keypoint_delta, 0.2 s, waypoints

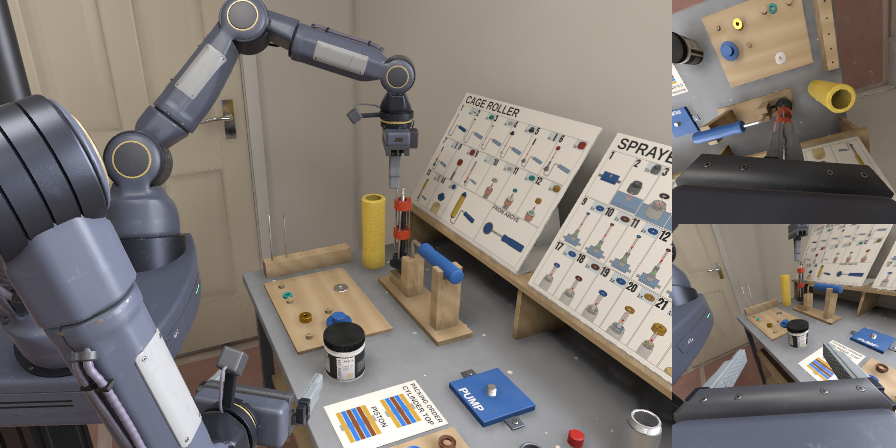R -99 470 560, 24 26 94, 97 0 -25, 110. L 112 368 1053, -2 100 0, 1 0 100, 2. Base. Camera 1424, -1 40 92, 100 3 0

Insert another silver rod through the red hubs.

R500500500 L500524500500499496500499505 B500500500
